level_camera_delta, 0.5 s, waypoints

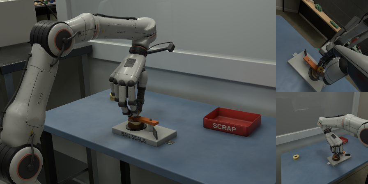R -34 482 1308, 1 100 0, -49 0 -87, 22, tips 21 43 176, 34 86 178, 9 87 178, -14 57 93, -30 55 84. Base. Camera 569, -2 30 95, 100 5 0

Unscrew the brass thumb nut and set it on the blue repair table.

R500499500500436500482t501520495i499492497m500493496r499500492l501501493 B500500500
